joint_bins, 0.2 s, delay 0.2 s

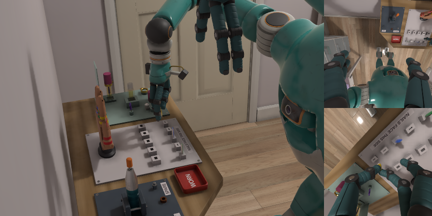R joints 107 97 -76 128 99 -82 3, 412 -299 864, 1 -1 -100, 61 79 0, 18, tips 0 -2 142, 12 58 147, -12 8 144. L joints 163 64 -86 85 -48 114 -26, 417 139 1208, 0 0 -100, 0 -100 0, 126, tips 0 75 145, 12 -74 147, -12 -74 147. Torso joints 366. Base. Camera 668 794 1484, -20 -85 -49, -97 25 -5

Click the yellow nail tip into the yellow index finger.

139 108 136 105 133 112 126 7 128 128 128 128 128 128 128 128 128 128 128 128 128 128 128 128 255 128 128 128 128 128 128 128 128 128 128 128 128 128
